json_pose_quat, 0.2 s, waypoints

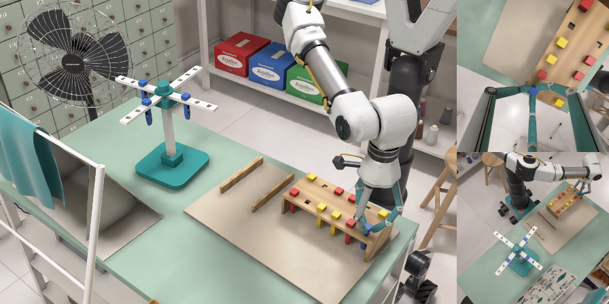R 503 227 101, 0 0 -100, -100 -9 0, 15, tips 0 -12 198, 13 6 199, -13 6 199. Base. Camera 1234 598 907, -52 -60 -61, -74 67 -2
{"arm": {"position": [0.503, 0.227, 0.101], "rotation": [0.002, -0.737, 0.676, 0.001], "gripper": 0.015, "thumb": [0.000, -0.012, 0.198], "index": [0.013, 0.006, 0.199], "middle": [-0.013, 0.006, 0.199]}, "base": [0.000, 0.000, 0.000]}

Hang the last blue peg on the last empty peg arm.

{"arm": {"position": [0.503, 0.224, 0.166], "gripper": 0.001, "thumb": [0.000, -0.002, 0.195], "index": [-0.004, -0.002, 0.192], "middle": [0.005, -0.002, 0.193]}}
